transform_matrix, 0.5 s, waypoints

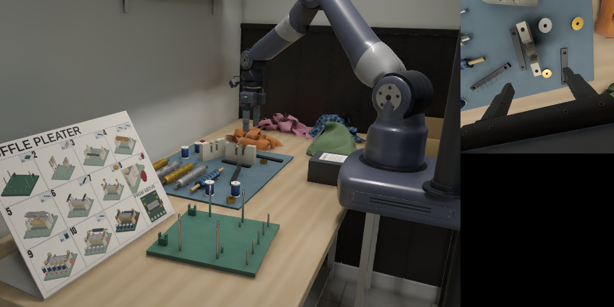R 546 -232 148, -1 0 -100, 2 -100 0, 84. Base. Camera 5 1119 510, 40 -87 -31, -91 -42 2
matrix: 1.000 0.016 -0.007 0.546 0.016 -1.000 0.000 -0.232 -0.007 0.000 -1.000 0.148; gripper: 0.084
base: 0.000 0.000 0.000

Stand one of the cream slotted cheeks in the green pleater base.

matrix: 1.000 0.016 0.002 0.579 0.016 -1.000 -0.003 -0.231 0.002 0.003 -1.000 0.102; gripper: 0.034
